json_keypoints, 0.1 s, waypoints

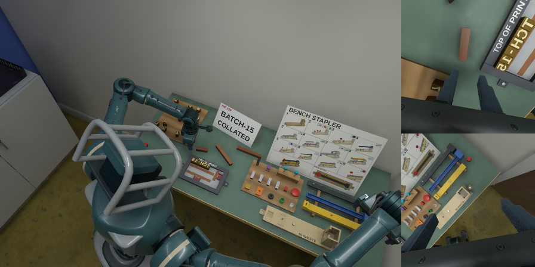R 531 -517 384, 29 -5 -96, -20 -98 -1, 110. L 428 209 64, 1 -1 -100, -83 -56 0, 34. Base. Camera -37 -395 1203, 38 45 -81, 76 -65 1
{"right": {"points": [496.3, -510.6, 498.5, 543.6, -453.3, 384.0, 517.6, -580.7, 383.3]}, "left": {"points": [427.0, 209.9, 184.1, 405.6, 194.2, 64.0, 450.5, 224.2, 64.2]}, "base": [0.0, 0.0, 0.000]}

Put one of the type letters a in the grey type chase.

{"right": {"points": [496.7, -510.1, 497.8, 544.0, -452.8, 383.3, 518.0, -580.2, 382.6]}, "left": {"points": [429.9, 322.5, 175.9, 410.7, 303.3, 55.9, 450.5, 339.8, 55.9]}, "base": [0.4, -0.4, 0.000]}
